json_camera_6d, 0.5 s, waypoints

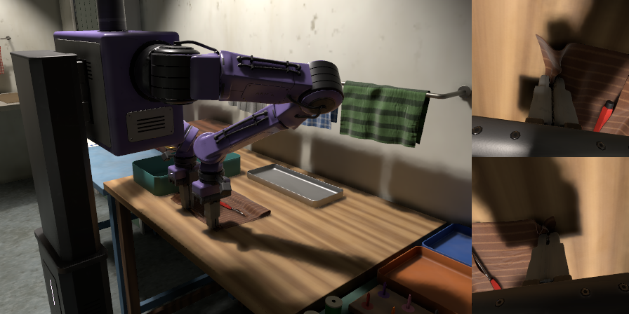R -64 178 1116, 1 95 32, -79 20 -58, 2. L -147 139 1233, 1 95 31, 79 -20 57, 7. Base. Camera 536, -1 -95 -32
{"right": {"position": [-0.064, 0.178, 1.116], "rotation": [0.609, 0.249, -0.753, -0.793, 0.198, -0.576], "gripper": 0.002}, "left": {"position": [-0.147, 0.139, 1.233], "rotation": [-0.607, -0.243, 0.756, 0.794, -0.198, 0.574], "gripper": 0.007}, "base": [0.000, 0.000, 0.000]}

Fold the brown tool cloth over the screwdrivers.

{"right": {"position": [-0.062, 0.178, 1.117], "rotation": [0.609, 0.241, -0.755, -0.793, 0.200, -0.576], "gripper": 0.004}, "left": {"position": [-0.145, 0.140, 1.236], "rotation": [-0.608, -0.244, 0.756, 0.794, -0.200, 0.574], "gripper": 0.005}, "base": [0.000, 0.000, 0.000]}
